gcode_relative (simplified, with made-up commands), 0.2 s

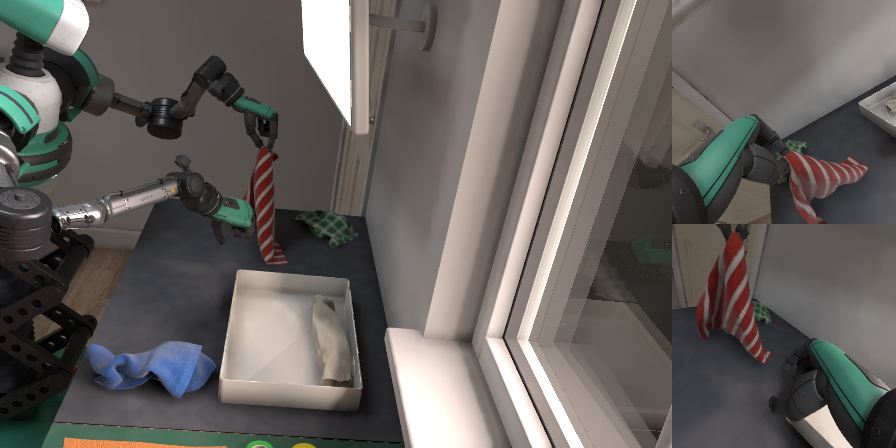R 541 -108 112, 5 32 -95, 92 35 16, 28, tips 15 17 124, 15 76 126, 7 44 74, -10 40 66, -21 39 59. L 587 95 249, 23 -12 -97, -97 -3 -23, 0, tips 9 -43 122, 18 -50 124, 7 -45 63, -10 -43 56, -22 -42 51. Base. Camera 620 -1410 808, 10 89 -44, 99 -4 13

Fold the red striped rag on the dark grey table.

T1 G91 G1 X-4.6 Y6.6 Z-3.4 A0.6 B0.3 C1.3 S28.1
T2 G91 G1 X-11.9 Y4.7 Z11.5 A-0.4 B-1.0 C-1.2 S0.0
